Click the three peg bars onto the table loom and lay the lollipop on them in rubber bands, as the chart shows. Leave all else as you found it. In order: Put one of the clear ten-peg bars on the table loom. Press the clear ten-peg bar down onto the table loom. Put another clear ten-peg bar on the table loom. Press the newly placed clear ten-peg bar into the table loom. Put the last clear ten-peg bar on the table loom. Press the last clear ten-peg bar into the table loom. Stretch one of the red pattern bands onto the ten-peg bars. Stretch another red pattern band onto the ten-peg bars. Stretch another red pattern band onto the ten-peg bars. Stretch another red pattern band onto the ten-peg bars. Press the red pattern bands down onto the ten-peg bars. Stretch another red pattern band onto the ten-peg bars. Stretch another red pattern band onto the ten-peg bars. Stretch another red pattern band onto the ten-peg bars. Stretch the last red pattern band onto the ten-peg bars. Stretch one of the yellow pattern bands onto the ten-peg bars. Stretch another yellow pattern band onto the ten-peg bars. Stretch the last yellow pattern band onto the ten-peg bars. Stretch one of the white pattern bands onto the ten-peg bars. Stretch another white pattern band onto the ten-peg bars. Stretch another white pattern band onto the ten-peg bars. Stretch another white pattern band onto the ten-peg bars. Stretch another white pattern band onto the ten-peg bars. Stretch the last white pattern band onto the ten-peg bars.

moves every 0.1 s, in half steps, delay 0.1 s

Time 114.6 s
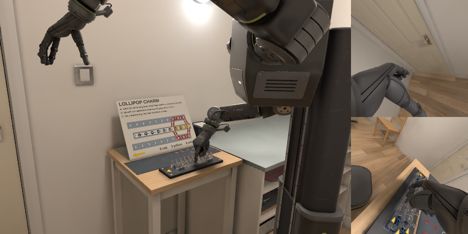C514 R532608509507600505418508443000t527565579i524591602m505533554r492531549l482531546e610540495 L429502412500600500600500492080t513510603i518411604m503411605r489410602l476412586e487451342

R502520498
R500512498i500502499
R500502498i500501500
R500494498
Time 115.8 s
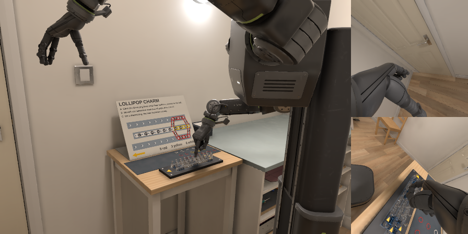C514 R532600509511599508419514444000t527565579i524593602m505533554r492531549l482531546e612538496 L429503412500600500600500492080t513510603i518411604m503411605r489410602l476412586e487451342

hold
R502498500
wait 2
Rt500499502i499500500
Rt499488513i496499501m500501501
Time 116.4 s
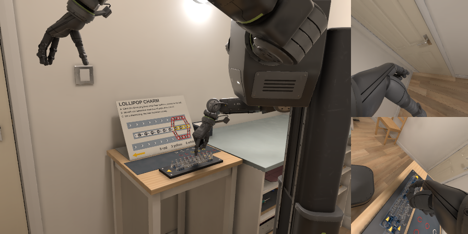C514 R532599509511599508419514444000t527565579i524592602m505533554r492531549l482531546e612538496 L429503412500600500600500492080t513510603i518411604m503411605r489410602l476412586e487451342

Rt495465525i492498502m500501504r500500501
Rt490439525i491497502m501503507r500501504l500500501
Rt488437513i493497501m501502506l500501503
Rt489453501i495498501m500501504
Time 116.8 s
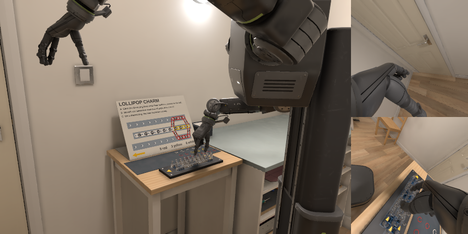C514 R532599509511599508419514444026t521525606i516590603m505535559r492532551l482531547e612538496 L429503412500600500600500492080t513510603i518411604m503411605r489410602l476412586e487451342

Ri498499500m500501503
Rr500501501
Rl501501501
Rr500501501
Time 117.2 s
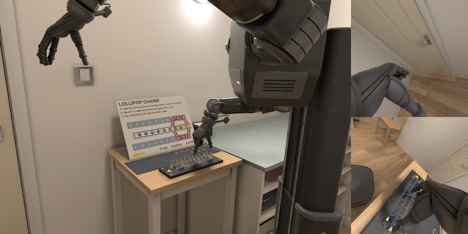C514 R532599509511599508419514444060t513490603i513589604m505536562r492533554l482532549e612538496 L429503412500600500600500492080t513510603i518411604m503411605r489410602l476412586e487451342

R500498498r500500501
R494496494498498506500r500500501
R484492488494494514500r500500501
R472488482490490524500e498500506
R460480477489486534500e498496512
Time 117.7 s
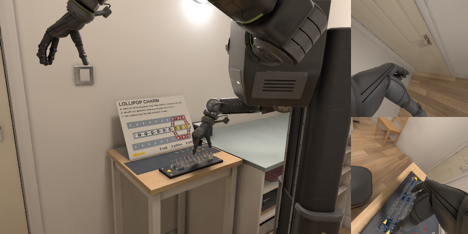C514 R530598508507600507419509442060t513490603i513589604m505537563r492533555l482533550e612538496 L429503412500600500600500492080t513510603i518411604m503411605r489410602l476412586e487451342

R448472473489484544500e498494516
R436460473489484554500e498494516
R428450477489488562500e496496516
R422440487489494570500e494496518
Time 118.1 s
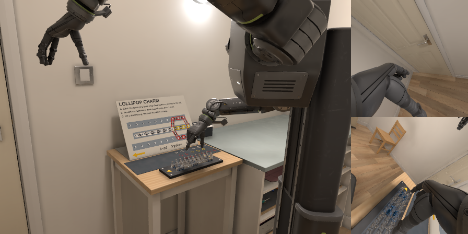C514 R520593504481598500426486435060t513490603i513589604m505537563r492533555l482533550e612537498 L429503412500600500600500492080t513510603i518411604m503411605r489410602l476412586e487451342

R418434501493504574500e494494520
R418430521497516574500e494492522
R425434543503530568500e494492522
R435444567507542558500e494494520
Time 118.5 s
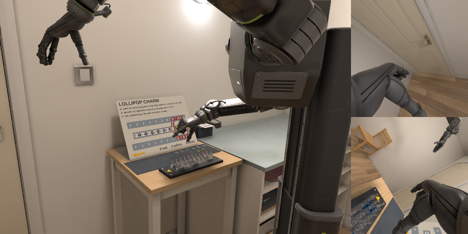C514 R505582504444583497437455437060t513490603i513589604m505537563r492533555l482533550e611536502 L429503412500600500600500492080t513510603i518411604m503411605r489410602l476412586e487451342

R449464589513554544500e492494520
R468488607514562524500e492492520
R490518616516566502500e492492520
R512544618516566482500e492492520
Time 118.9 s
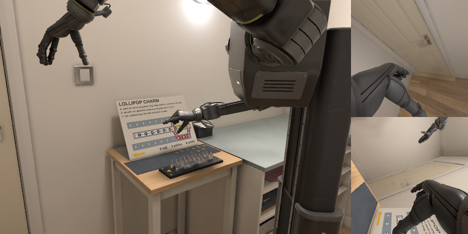C514 R496576520429567521432443454060t513490603i513589604m505537563r492533555l482533550e610534506 L429503412500600500600500492080t513510603i518411604m503411605r489410602l476412586e487451342

R534566609515562462500e494494518
R552578595509552446500e494494518
R567582575501540434500e494494514
R575576549493524430500e494494512
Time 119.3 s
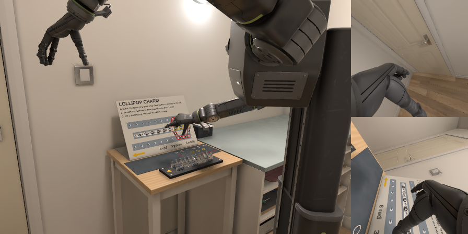C514 R501587539455577546411462477060t513490603i513589604m505537563r492533555l482533550e609533510 L429503412500600500600500492080t513510603i518411604m503411605r489410602l476412586e487451342

R576566521483510430500e496496508
R572552495475494436500e496498508
R564536473467482445500e496498506
R553518455463472457500e496498506
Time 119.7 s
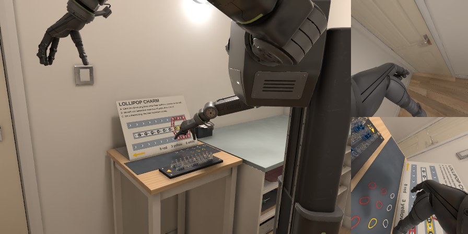C514 R514598543490591540401496483060t513490603i513589604m505537563r492533555l482533550e608532512 L429503412500600500600500492080t513510603i518411604m503411605r489410602l476412586e487451342

R543504445461466467500e496498506
R533490439462462477500e498498506
R525482440462460487500e496498508
R519476446466462495500e496498506
